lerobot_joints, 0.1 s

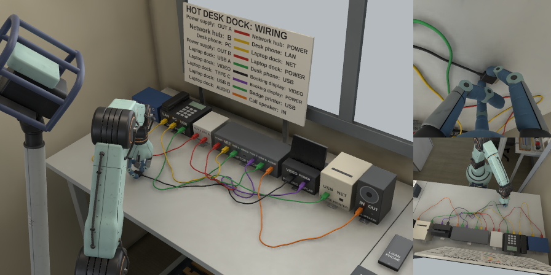R joints -36 11 102 -2 53 -65, 387 292 16, -2 12 -99, -20 97 12, 28, tips 0 28 102, 17 8 148, -17 9 148. Torso joints 41. Base. Camera -504 -883 1179, 59 56 -58, 65 -76 -7
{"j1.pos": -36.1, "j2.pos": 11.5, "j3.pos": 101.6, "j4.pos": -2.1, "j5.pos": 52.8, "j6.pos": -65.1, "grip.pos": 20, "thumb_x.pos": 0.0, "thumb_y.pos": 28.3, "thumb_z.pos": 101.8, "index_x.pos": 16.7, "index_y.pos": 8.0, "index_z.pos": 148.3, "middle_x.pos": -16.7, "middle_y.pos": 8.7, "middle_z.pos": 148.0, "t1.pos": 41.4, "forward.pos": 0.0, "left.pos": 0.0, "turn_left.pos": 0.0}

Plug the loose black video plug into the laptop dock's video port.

{"j1.pos": -36.1, "j2.pos": 11.6, "j3.pos": 101.7, "j4.pos": -2.2, "j5.pos": 52.7, "j6.pos": -65.2, "grip.pos": 8, "thumb_x.pos": 0.0, "thumb_y.pos": 28.2, "thumb_z.pos": 101.9, "index_x.pos": 0.6, "index_y.pos": 2.5, "index_z.pos": 142.3, "middle_x.pos": -0.6, "middle_y.pos": 1.1, "middle_z.pos": 143.1, "t1.pos": 41.3, "forward.pos": 0.0, "left.pos": 0.0, "turn_left.pos": 0.0}
